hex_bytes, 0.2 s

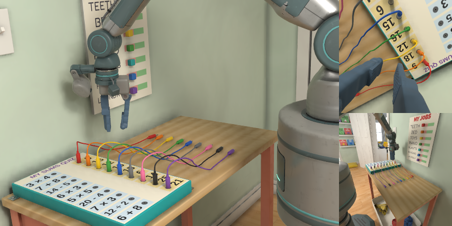R -193 398 1232, -3 100 6, -100 -3 -7, 28. Base. Camera 535, -2 29 96, 100 5 0

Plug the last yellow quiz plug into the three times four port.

7857857FE7F88B967CB09800800800
